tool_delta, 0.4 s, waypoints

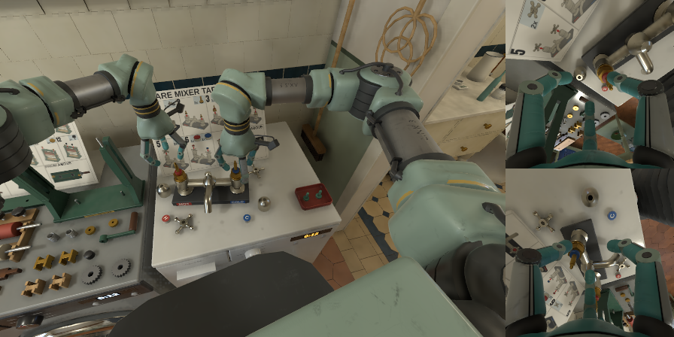R -36 462 400, 0 100 1, -69 0 -72, 60, tips 0 -38 146, 33 19 146, -33 19 147. L -258 458 456, 1 100 0, 99 -1 -11, 60, tips 0 38 147, 33 -19 146, -33 -19 147. Base. Head -22 49. Camera 1484, 0 75 66, 100 0 0

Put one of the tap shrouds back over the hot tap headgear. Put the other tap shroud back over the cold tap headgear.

R560476583499500448501t500500500i500500500m500500500 L483453585501500396499t500500500i500500500m499500500 B500500500 E500500
